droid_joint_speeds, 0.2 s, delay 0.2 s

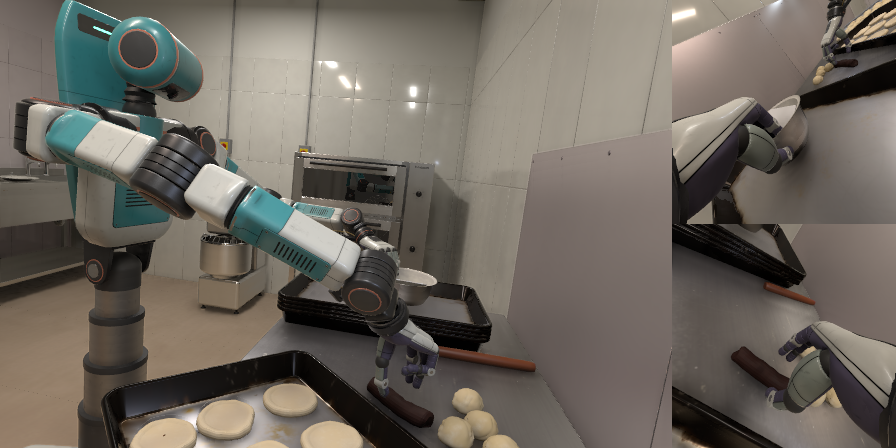R joints 88 14 -123 38 -31 39 122, 708 -79 49, 0 1 -100, 56 83 1, 53, tips 15 14 122, 24 82 123, 6 81 123, -9 32 79, -18 32 70. L joints 18 60 -16 88 103 -40 -49, 566 371 100, 33 -24 -91, -75 52 -40, 0, tips 14 -42 121, 19 -57 121, 5 -52 122, -12 -52 119, -27 -65 107. Torso joints 379. Camera 794 -738 399, -32 94 -14, 94 33 9

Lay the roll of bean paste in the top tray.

[0.00, 0.00, 0.00, 0.00, 0.00, 0.00, 0.00, 0.43, 0.000, 0.000, 0.000, 0.000, 0.000, 0.000, 0.000, 0.000, 0.000, 0.000, 0.000, 0.000, 0.000, 0.000, 0.000, -0.03, -0.05, 0.01, -0.05, 0.01, 0.01, -0.08, 1.00, 0.000, 0.000, 0.000, 0.000, 0.000, 0.000, 0.000, 0.000, 0.000, 0.000, 0.000, 0.000, 0.000, 0.000, 0.000, 0.000]
